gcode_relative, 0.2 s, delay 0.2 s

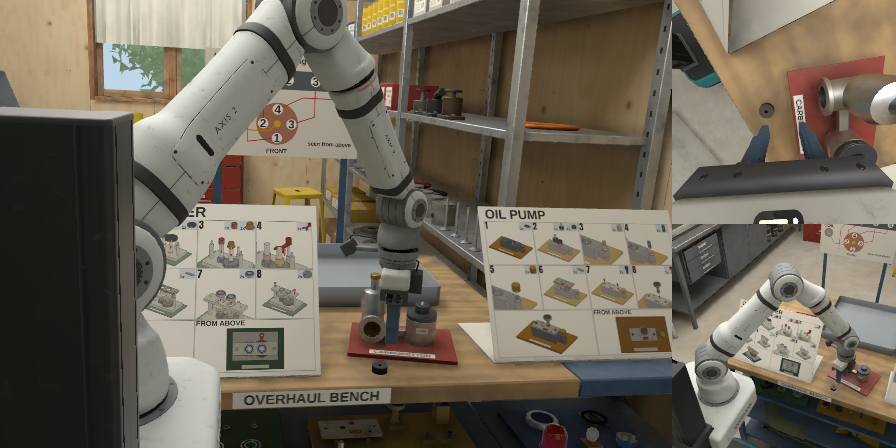R 370 -422 65, -1 0 -100, 95 -30 -1, 41. Base. Camera -598 -145 476, 96 -17 -22, -16 -99 5

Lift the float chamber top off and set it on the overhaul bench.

G91 G1 X28.2 Y-28.0 Z18.9 A0.1 B0.1 C-2.8 S41.5
